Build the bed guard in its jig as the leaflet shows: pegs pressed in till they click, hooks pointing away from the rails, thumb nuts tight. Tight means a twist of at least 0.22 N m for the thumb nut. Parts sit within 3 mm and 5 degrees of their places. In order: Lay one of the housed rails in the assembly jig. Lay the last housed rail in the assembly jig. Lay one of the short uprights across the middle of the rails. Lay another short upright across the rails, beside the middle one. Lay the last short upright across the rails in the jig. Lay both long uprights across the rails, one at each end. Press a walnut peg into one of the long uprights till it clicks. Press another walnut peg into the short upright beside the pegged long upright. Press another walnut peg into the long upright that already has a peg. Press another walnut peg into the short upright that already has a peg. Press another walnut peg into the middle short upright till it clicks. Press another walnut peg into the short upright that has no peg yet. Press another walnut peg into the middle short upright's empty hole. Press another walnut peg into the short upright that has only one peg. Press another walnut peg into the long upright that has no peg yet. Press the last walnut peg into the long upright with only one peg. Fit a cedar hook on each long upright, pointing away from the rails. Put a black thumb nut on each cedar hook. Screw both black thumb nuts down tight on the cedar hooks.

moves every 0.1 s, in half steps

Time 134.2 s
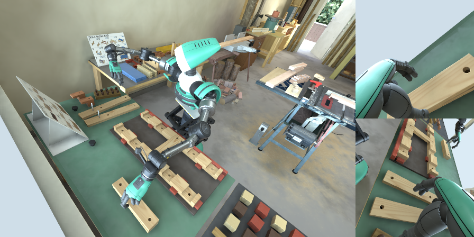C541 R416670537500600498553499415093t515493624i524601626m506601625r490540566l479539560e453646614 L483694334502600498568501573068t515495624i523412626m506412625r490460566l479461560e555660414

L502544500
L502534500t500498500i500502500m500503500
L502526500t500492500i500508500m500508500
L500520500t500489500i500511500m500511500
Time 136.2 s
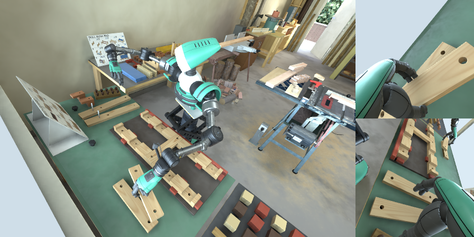C541 R416670536500600498553499415093t515493624i524601626m506601625r490540566l479539560e453646614 L494693345504600496587499549052t515487624i523420625m506421625r490459557l478459551e574663411

L548478548502538496500t502469493m500515496
L548484550502538496500r500498499
L548488550502540496500t502470493
L550494548502540496500
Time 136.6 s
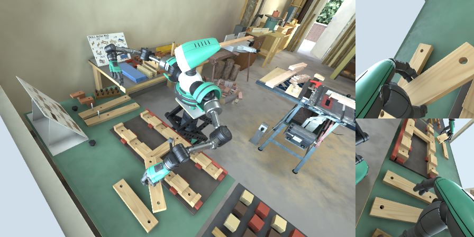C541 R416670536500600498553499415093t515493624i524601626m506601625r490540566l479539560e453646614 L502690353505600495596496527051t515487624i524421625m507421625r490457556l478458551e586662412

L550494548502538496500t502472494i499514498
L550498548502538496500t502473495i499513498m499514497
L548498548502540496500t502475495i499512498m499513497
L548498548502540496500t501476495
